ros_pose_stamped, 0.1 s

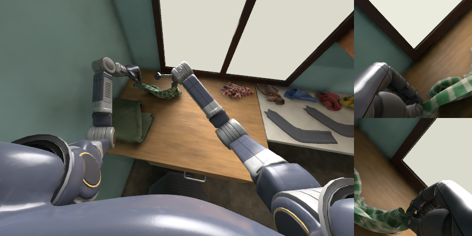R 635 92 937, 17 3 -99, 96 22 17, 0, tips 17 51 122, 21 65 124, 3 60 125, -13 59 122, -28 61 109. L 642 324 926, 16 -5 -99, -94 29 -17, 0, tips 16 -40 125, 22 -53 126, 6 -50 125, -13 -47 122, -28 -49 109. Base. Head 8 58. Camera 103 11 1422, 52 7 -85, 14 -99 0
right_pose: {position: {x: 0.6346, y: 0.0918, z: 0.9372}, orientation: {x: 0.619, y: 0.781, z: 0.066, w: 0.056}}
right_gripper: {position: 0.0000}
right_thumb: {thumb_x: 0.0173, thumb_y: 0.0505, thumb_z: 0.1222}
right_index: {index_x: 0.0215, index_y: 0.0650, index_z: 0.1243}
right_middle: {middle_x: 0.0033, middle_y: 0.0598, middle_z: 0.1250}
right_ring: {ring_x: -0.0125, ring_y: 0.0593, ring_z: 0.1220}
right_little: {little_x: -0.0277, little_y: 0.0611, little_z: 0.1094}
left_pose: {position: {x: 0.6416, y: 0.3236, z: 0.9263}, orientation: {x: -0.593, y: 0.800, z: -0.069, w: 0.051}}
left_gripper: {position: 0.0000}
left_thumb: {thumb_x: 0.0158, thumb_y: -0.0405, thumb_z: 0.1247}
left_index: {index_x: 0.0223, index_y: -0.0532, index_z: 0.1264}
left_middle: {middle_x: 0.0063, middle_y: -0.0505, middle_z: 0.1254}
left_ring: {ring_x: -0.0126, ring_y: -0.0471, ring_z: 0.1219}
left_little: {little_x: -0.0280, little_y: -0.0490, little_z: 0.1088}
base: {forward: 0.0000, left: 0.0000, turn_left: 0.000}
head: {pan: 0.139, tilt: 1.012}

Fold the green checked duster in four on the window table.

right_pose: {position: {x: 0.6343, y: 0.0922, z: 0.9562}, orientation: {x: 0.619, y: 0.781, z: 0.067, w: 0.055}}
right_gripper: {position: 0.0004}
right_thumb: {thumb_x: 0.0198, thumb_y: 0.0790, thumb_z: 0.1037}
right_index: {index_x: 0.0206, index_y: 0.0499, index_z: 0.1193}
right_middle: {middle_x: 0.0043, middle_y: 0.0489, middle_z: 0.1203}
right_ring: {ring_x: -0.0125, ring_y: 0.0594, ring_z: 0.1220}
left_pose: {position: {x: 0.6414, y: 0.3234, z: 0.9456}, orientation: {x: -0.593, y: 0.801, z: -0.070, w: 0.052}}
left_thumb: {thumb_x: 0.0199, thumb_y: -0.0780, thumb_z: 0.1038}
left_index: {index_x: 0.0185, index_y: -0.0295, index_z: 0.1151}
left_middle: {middle_x: 0.0052, middle_y: -0.0401, middle_z: 0.1200}
left_little: {little_x: -0.0279, little_y: -0.0498, little_z: 0.1087}
head: {pan: 0.137, tilt: 1.011}
